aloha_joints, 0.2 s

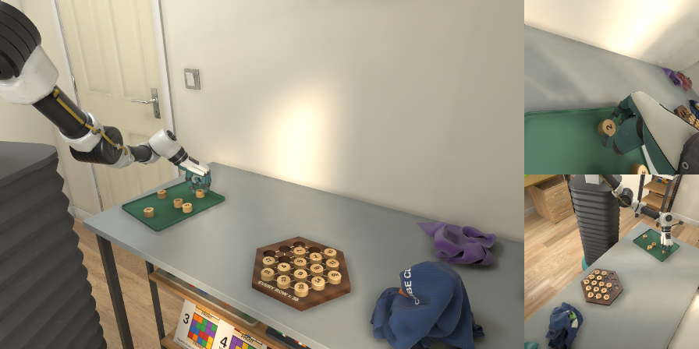R joints 36 -4 35 -43 -65 88, 574 -275 809, 0 0 -100, 35 -94 0, 15, tips 15 24 124, 15 66 125, 6 44 72, -10 40 64, -21 39 57. Torso joints 448. Base. Camera -492 -715 1359, 90 18 -40, 19 -98 -1
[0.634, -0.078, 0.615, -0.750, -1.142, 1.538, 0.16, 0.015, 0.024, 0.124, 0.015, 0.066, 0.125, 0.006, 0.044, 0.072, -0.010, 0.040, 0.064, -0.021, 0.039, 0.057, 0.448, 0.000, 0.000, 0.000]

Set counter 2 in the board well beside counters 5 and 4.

[0.634, -0.078, 0.616, -0.750, -1.142, 1.538, 0.00, 0.016, 0.037, 0.122, 0.016, 0.053, 0.122, 0.006, 0.044, 0.069, -0.010, 0.040, 0.061, -0.020, 0.040, 0.056, 0.448, 0.000, 0.000, 0.000]
